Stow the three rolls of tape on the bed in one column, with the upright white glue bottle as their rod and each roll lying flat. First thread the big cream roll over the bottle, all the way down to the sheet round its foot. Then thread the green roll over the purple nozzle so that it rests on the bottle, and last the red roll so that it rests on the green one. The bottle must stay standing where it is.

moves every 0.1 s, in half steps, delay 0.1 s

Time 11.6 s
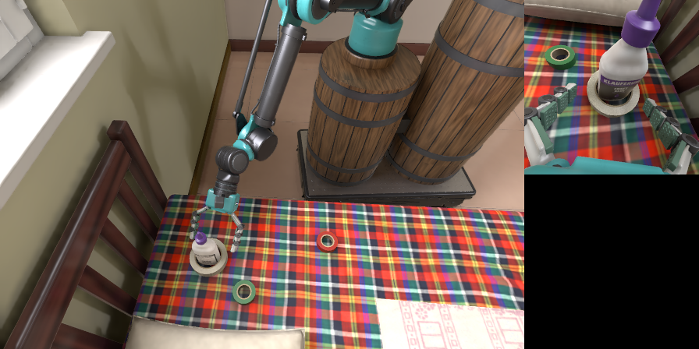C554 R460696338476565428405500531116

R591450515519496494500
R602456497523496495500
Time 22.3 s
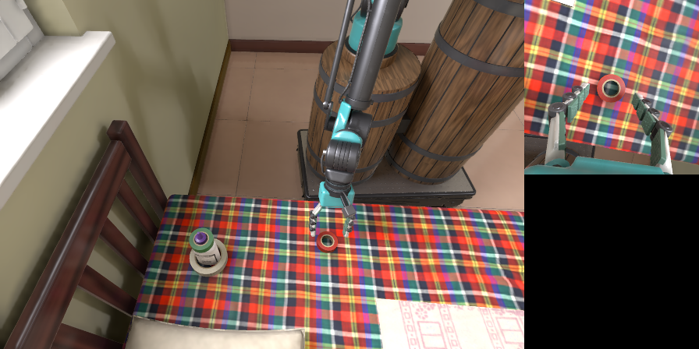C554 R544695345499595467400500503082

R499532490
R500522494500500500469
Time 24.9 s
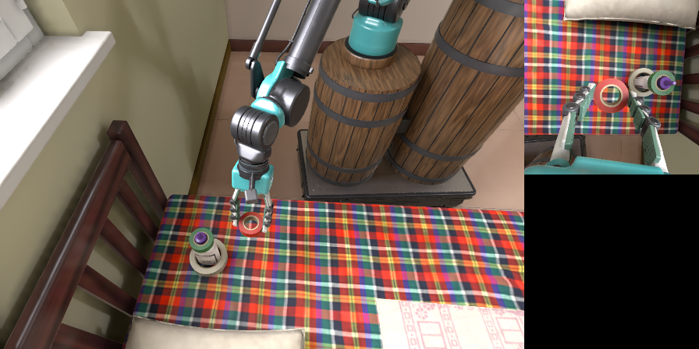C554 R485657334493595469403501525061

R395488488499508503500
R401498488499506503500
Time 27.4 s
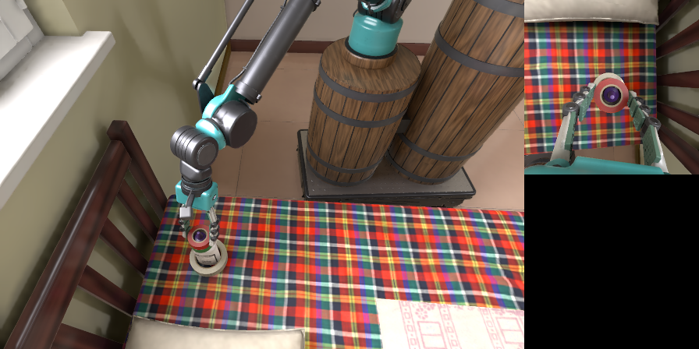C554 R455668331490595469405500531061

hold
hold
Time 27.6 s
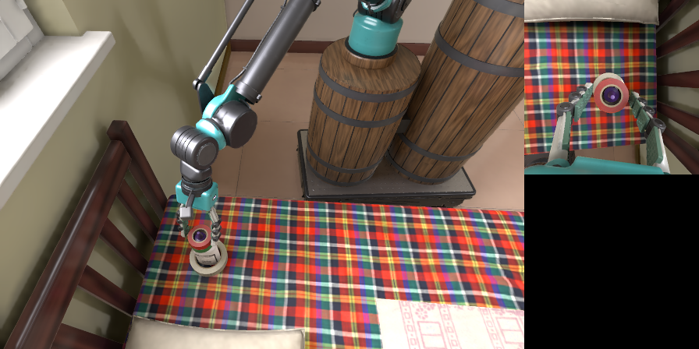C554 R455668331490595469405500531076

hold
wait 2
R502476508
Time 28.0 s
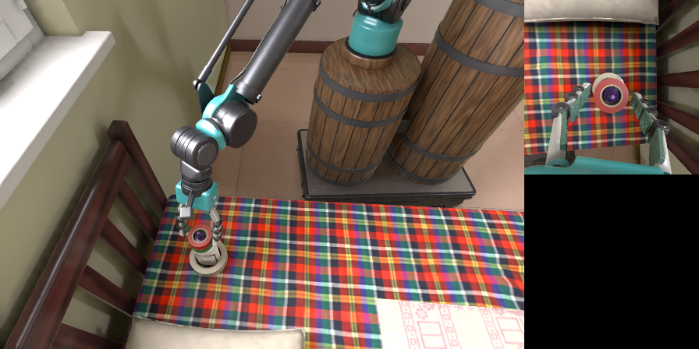C554 R455668331490595469405500531078

R505454515500500500538
R507430523
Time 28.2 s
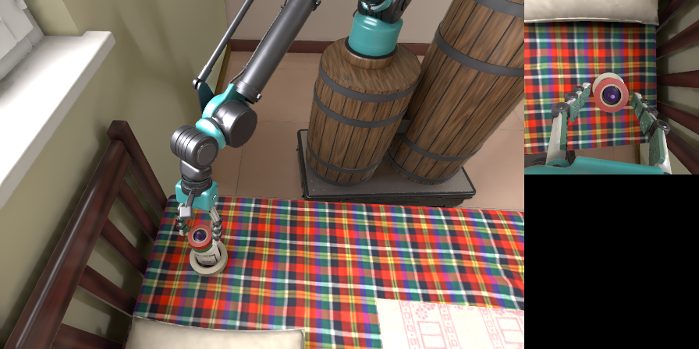C554 R455666331490595469405500531078

R511414528
R512406532
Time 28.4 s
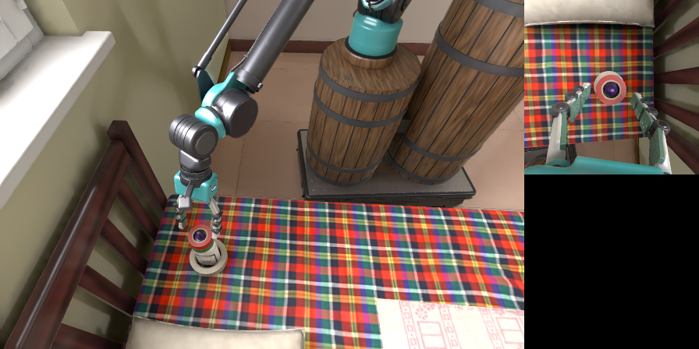C554 R456659333490595469405500531079

R512408530
R508426525
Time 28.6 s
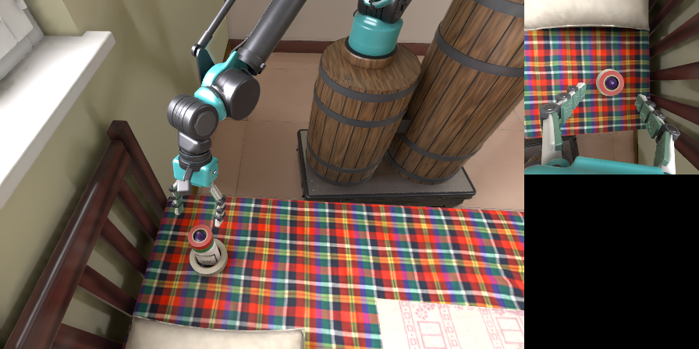C554 R457649337490595469405500531099

R506450517
R503474510
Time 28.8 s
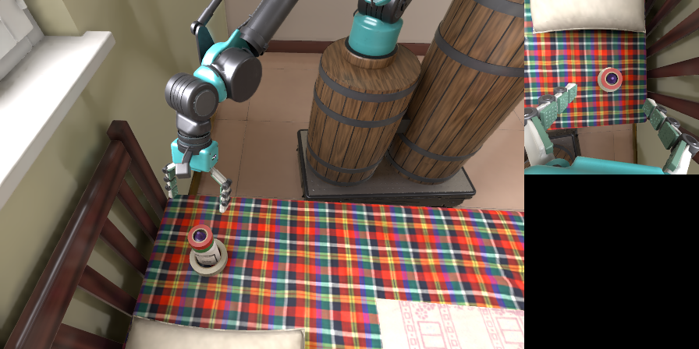C554 R458641339490595469405500531116

R501490504
hold
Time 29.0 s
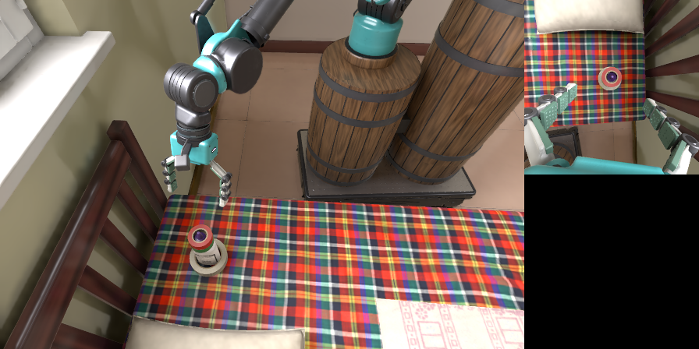C554 R458638340490595469405500531116

hold
hold
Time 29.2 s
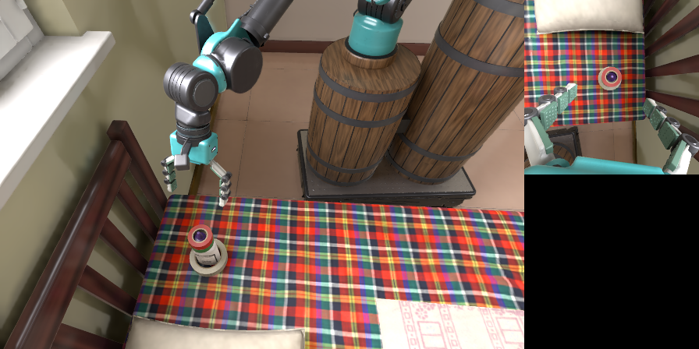C554 R458638340490595469405500531116

hold
hold
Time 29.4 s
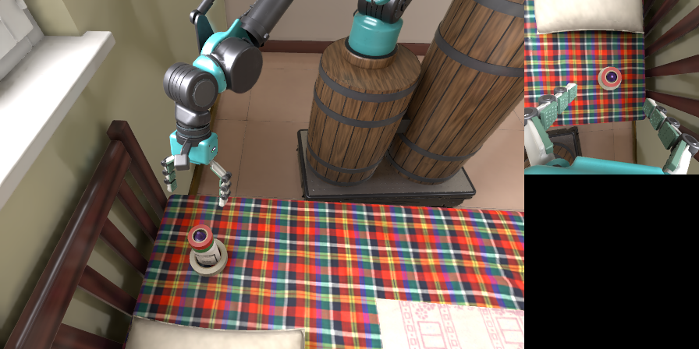C554 R458638340490595469405500531116

hold
hold
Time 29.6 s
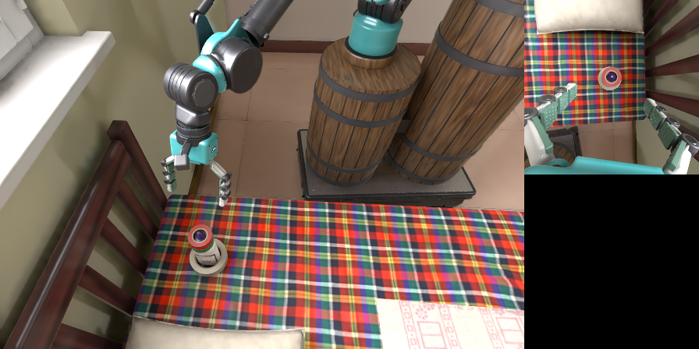C554 R458638340490595469405500531116

hold
hold
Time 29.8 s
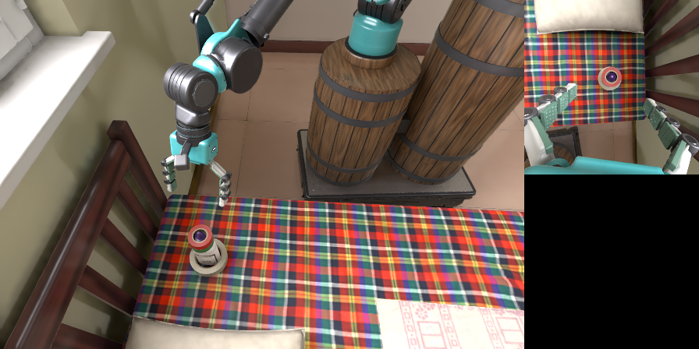C554 R458638340490595469405500531116

done
